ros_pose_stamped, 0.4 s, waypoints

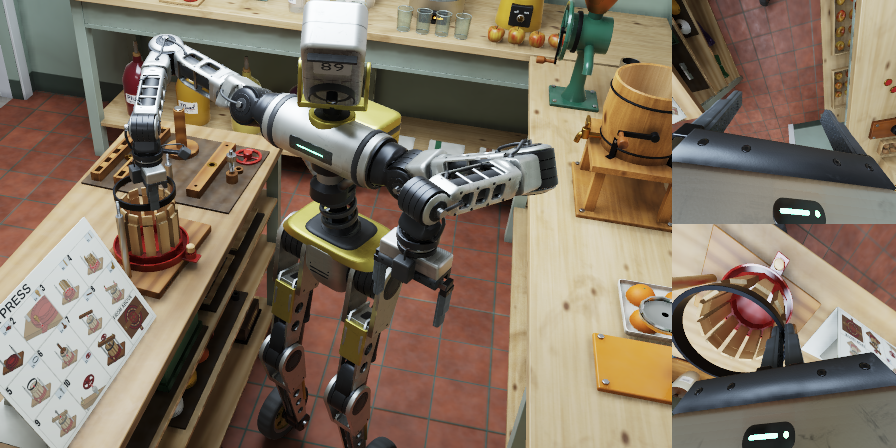R 277 -344 217, 0 1 -100, 39 92 1, 5. L 366 423 427, 0 0 -100, 0 100 0, 110. Base. Camera 1196 858 1273, -65 -47 -60, -61 79 5
right_pose: {position: {x: 0.2771, y: -0.3437, z: 0.2173}, orientation: {x: -0.200, y: -0.980, z: -0.005, w: 0.000}}
right_gripper: {position: 0.0049}
left_pose: {position: {x: 0.3665, y: 0.4234, z: 0.4268}, orientation: {x: 0.000, y: -1.000, z: 0.000, w: 0.000}}
left_gripper: {position: 0.1100}
base: {forward: 0.0000, left: 0.0000, turn_left: 0.000}

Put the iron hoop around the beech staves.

right_pose: {position: {x: 0.2743, y: -0.3462, z: 0.2129}, orientation: {x: -0.199, y: -0.978, z: -0.060, w: -0.012}}
right_gripper: {position: 0.0001}
left_pose: {position: {x: 0.3662, y: 0.4237, z: 0.4268}, orientation: {x: 0.000, y: -1.000, z: 0.000, w: 0.000}}
